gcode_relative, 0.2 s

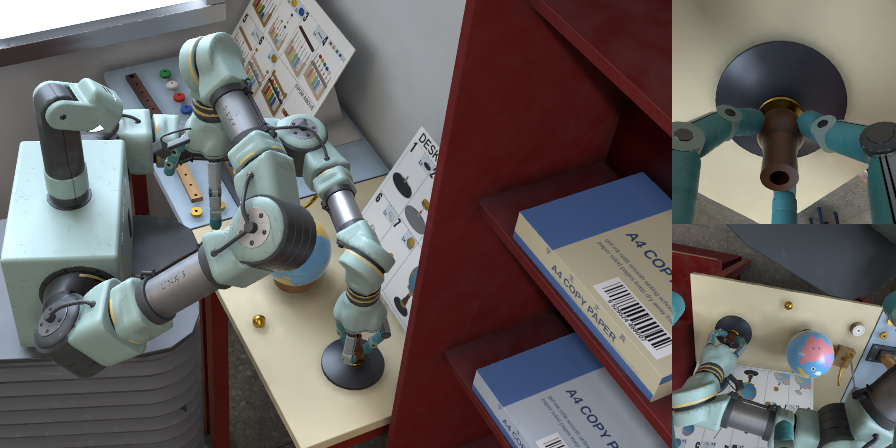R 251 5 427, 0 0 -100, 0 100 0, 142, tips 0 -82 147, 71 41 147, -71 41 147. L 502 -42 52, 0 0 -100, 100 4 0, 27, tips 0 19 146, 20 -13 145, -18 -10 146. Base. Camera 243 -1192 1533, 12 70 -70, 99 -11 7

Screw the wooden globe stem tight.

T2 G91 G1 X0.6 Y-0.8 Z-0.2 A-0.1 B0.0 C-22.5 S11.9
T2 M100 (middle) 0.0 -1.0 -0.1
